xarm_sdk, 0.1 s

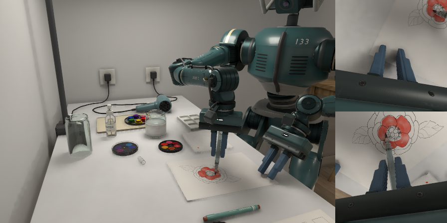R 517 -36 49, 1 0 -100, 35 -94 0, 15. L 482 94 17, 59 -26 -77, -39 -92 1, 20. Base. Camera 1094 232 379, -75 -58 -32, -62 79 0
right.set_servo_cartesian([517.2, -35.8, 48.5, 179.7, -0.2, 20.7])
right.set_gripper_position(114)
left.set_servo_cartesian([481.8, 94.2, 16.6, 179.5, -39.8, -22.7])
left.set_gripper_position(156)
base.move(0.0, 0.0, 0.0)

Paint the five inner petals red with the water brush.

right.set_servo_cartesian([505.7, -47.1, 48.4, 179.8, -0.1, 20.6])
right.set_gripper_position(108)
left.set_servo_cartesian([481.8, 94.3, 14.7, 179.4, -39.5, -22.6])
base.move(-0.1, 0.1, 0.0)
